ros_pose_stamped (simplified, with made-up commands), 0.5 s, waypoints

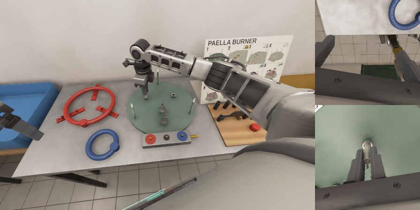R 524 -130 919, 0 0 -100, 81 -59 0, 11. L 366 254 1066, 0 0 -100, -50 -87 0, 110. Base. Head -22 52. Camera 110 -28 1340, 58 -23 -78, -37 -93 0
right_pose: {position: {x: 0.5236, y: -0.1297, z: 0.9193}, orientation: {x: -0.892, y: -0.453, z: 0.002, w: 0.000}}
right_gripper: {position: 0.0110}
left_pose: {position: {x: 0.3664, y: 0.2545, z: 1.0658}, orientation: {x: -0.966, y: 0.259, z: -0.001, w: 0.001}}
left_gripper: {position: 0.1100}
base: {forward: 0.0000, left: 0.0000, turn_left: 0.000}
head: {pan: -0.383, tilt: 0.899}

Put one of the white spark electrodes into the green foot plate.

right_pose: {position: {x: 0.5237, y: -0.1299, z: 0.9079}, orientation: {x: -0.892, y: -0.453, z: 0.002, w: 0.000}}
right_gripper: {position: 0.0076}
left_pose: {position: {x: 0.3662, y: 0.2545, z: 1.0657}, orientation: {x: -0.966, y: 0.259, z: -0.001, w: 0.001}}
